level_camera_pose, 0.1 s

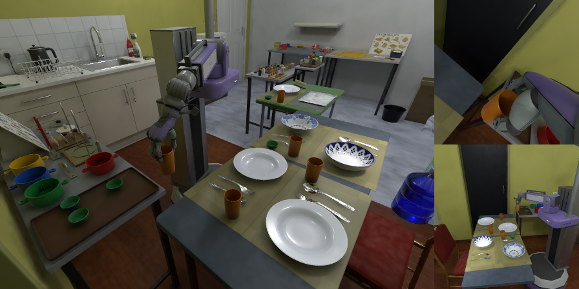R -196 427 628, -1 100 0, -60 -1 -80, 50, tips 15 13 122, 24 77 123, 7 78 123, -8 29 64, -17 31 56. Base. Camera 609, -1 53 85, 100 3 0
R451607407499600500440499420050t500500500i500500500m500500500r500500500l500500500 B500500500

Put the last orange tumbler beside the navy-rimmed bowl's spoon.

R469607404500600500441500419035t501521496i499489499m500488497r499500498l501500501
